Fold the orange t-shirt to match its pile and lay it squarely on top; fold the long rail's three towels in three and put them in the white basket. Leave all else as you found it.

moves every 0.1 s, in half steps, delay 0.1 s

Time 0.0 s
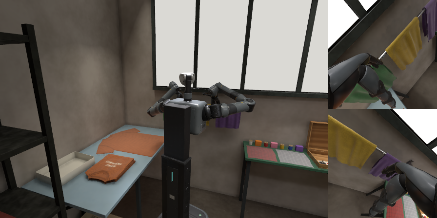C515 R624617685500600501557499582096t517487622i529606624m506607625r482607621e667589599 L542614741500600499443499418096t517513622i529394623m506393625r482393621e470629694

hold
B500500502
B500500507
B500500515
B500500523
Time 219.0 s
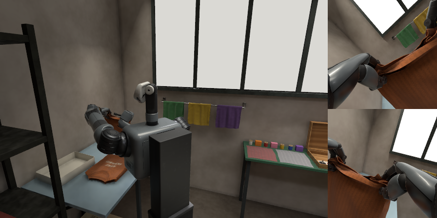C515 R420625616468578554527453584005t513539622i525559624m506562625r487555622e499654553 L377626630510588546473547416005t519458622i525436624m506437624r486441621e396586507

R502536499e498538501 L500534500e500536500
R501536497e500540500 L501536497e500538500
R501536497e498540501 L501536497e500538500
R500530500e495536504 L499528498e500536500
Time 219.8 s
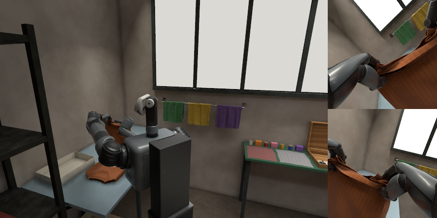C515 R420638616468578554527453584005t513539622i525559624m506562625r487555622e498668554 L377639631510588546473547416005t519458622i525436624m506437624r486441621e397600507

hold
hold
L500500500
hold
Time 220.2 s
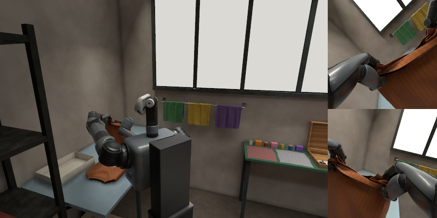C515 R420638616468578554527453584005t513539622i525559624m506562625r487555622e498668554 L377639630510588546473547416005t519458622i525436624m506437624r486441621e397600507

hold
R505496496 L505500496
R510494492500502500500e508496510 L510504492500502500500
R510498488e514496514 L509510486502502499500
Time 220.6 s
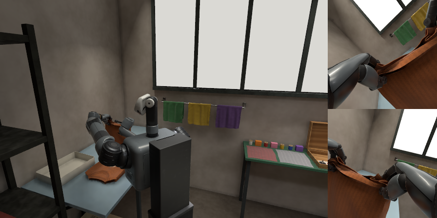C515 R421638616468578554528453584005t513539622i525559624m506562625r487555622e498668554 L377639630510588546472547416005t519458622i525436624m506437624r486441621e396599507

R506504483e512498508 L507516485e474486478
R501514480502502499500e510506498 L502522482502502499500e469502475
R497524480e508512493 L497528482502502499500e470510477
R495530481502500499500 L495530482502502499500m500507497e472514477
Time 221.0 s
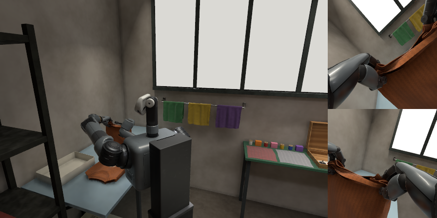C515 R422640612469577556529452583005t513539622i525559624m506562625r487555622e501668555 L379643627511588547472548417005t519458622i525436624m506437624r486441621e391596503

R495530482502500499500 L495528482502502499500e472518477
R495528481 L495526482
R495530481502502499500 L495528481502500499500
R494528479 L494528479504500499500
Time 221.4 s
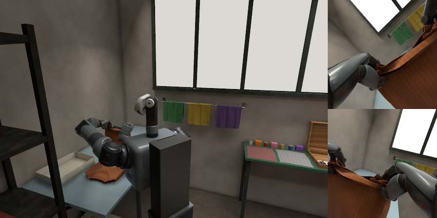C515 R421646608470577556529451582005t513539622i525559624m506562625r487555622e503671553 L377650623511587548471549418005t519458622i525436624m506437624r486441621e385600498

R493528477502500499500 L492528479
R493528477 L492528479502502499500
R494526479502500499500 L494526479502502499500
R493526477 L493524477
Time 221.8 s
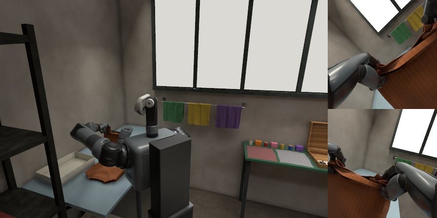C515 R419653603470576558529449581005t513539622i525559624m506562625r487555622e504674550 L376656618512586550471551419005t519458621i525436624m506437624r486441621e380603493

R493526477502500499500 L493526477502500499500
R493524475 L491524478
R493524475502500499500 L491526476502500499500
R493526475502502499500 L493524475
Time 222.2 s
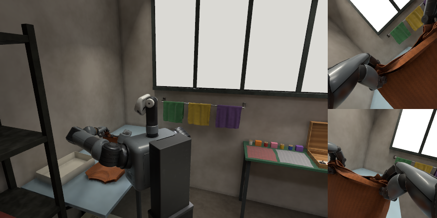C515 R417658598471575559528448581005t513539622i525559625m506562625r487555622e504676547 L374661614512585551472552420005t519458621i525436624m506437624r486441621e376606488

R493526477502502499500 L493526475502502499500
R493524475 L493524477502502499500
R493522475502500499500 L491524478
R493522477e500502496 L494522479502500499500
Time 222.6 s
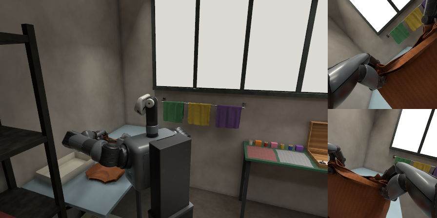C515 R415664593472575560529447580005t513539622i525559625m506562625r487555622e504678544 L372667608513584552471554421005t519458621i525436624m506437624r486441621e373610483

R495522481 L492520479
R496516484 L494516485
R497512486500500500500 L496512489
L499506492
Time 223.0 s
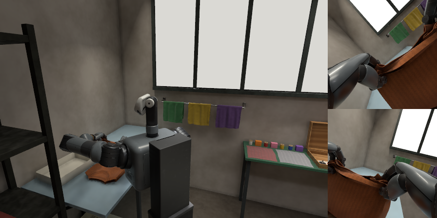C515 R414668589472574561529446579005t513539622i525559625m506562625r487555622e504679543 L371671604513584553472555421005t519458621i525436624m506437624r486441621e371613479

R499502498
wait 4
L500500500
hold
hold
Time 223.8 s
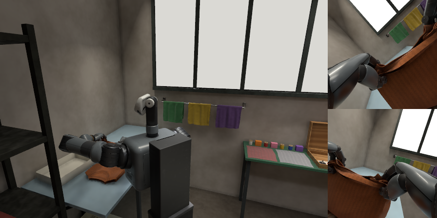C515 R414669588472574561528446579005t513539622i525559625m506562625r487555622e504679542 L371672604513584553472554421005t519458621i525436624m506437624r486441621e370614479

hold
Le497508499
Le497524493
Le497536486
Le498542488
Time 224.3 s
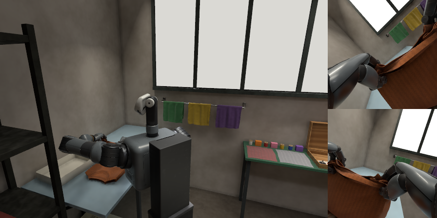C515 R414669588472574561528446579005t513539622i525559625m506562625r487555622e504678542 L371672604513584553472554421005t519458621i525436624m506437624r486441621e370616478

Le500538489
Le501536497
Le503536497
Le504536499
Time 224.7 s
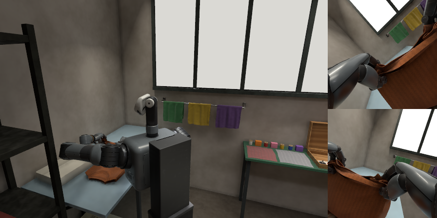C515 R414669588472574561528446579005t513539622i525559625m506562625r487555622e504679542 L371672604513584553472554421005t519458621i525436624m506437624r486441621e370624476

Le506536498
Le508538499
Le511540500
Le511536502
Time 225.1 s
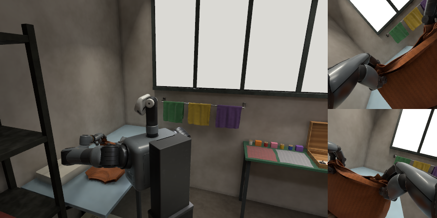C515 R414669588472574561528446579005t513539622i525559625m506562625r487555622e504679542 L371672604513584553472554421005t519458621i525436624m506437624r486441621e371632475

Le512536504
Le515536505
Le517536506
Le520538507
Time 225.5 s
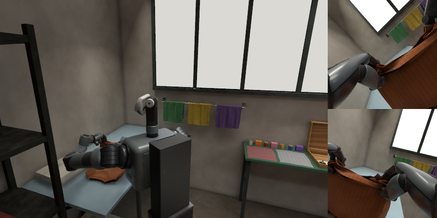C515 R414669588472574561528446579005t513539622i525559625m506562625r487555622e504679542 L371672604513584553472554421005t519458621i525436624m506437624r486441621e374640476

L502500499e521538509
Le523536510
Le526534512
Le529534515
